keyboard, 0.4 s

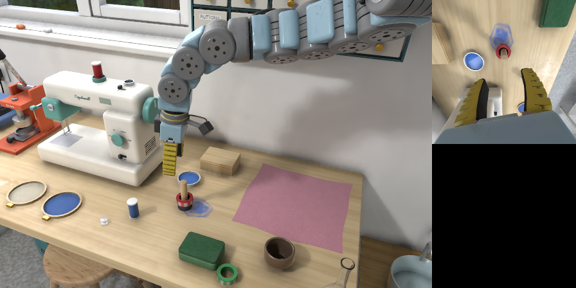R -109 511 713, -9 100 2, -12 1 -99, 66. Base. Camera 651, 0 54 84, 100 0 0

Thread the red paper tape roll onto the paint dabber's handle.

> a2 r3 w1 x1
